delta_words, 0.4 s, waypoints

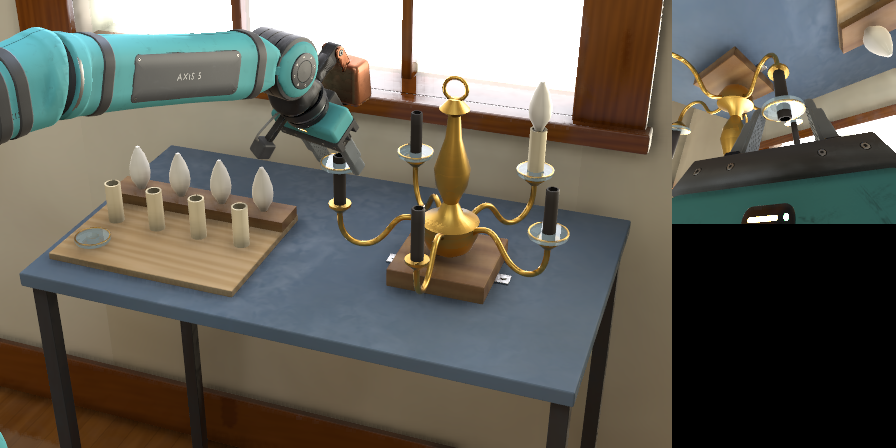R -5 723 1470, 34 84 43, -78 0 63, 56. Base. Camera 912, -1 49 87, 100 1 0

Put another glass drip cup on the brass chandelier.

R down 53 tipaway 0 close 5 B500500500
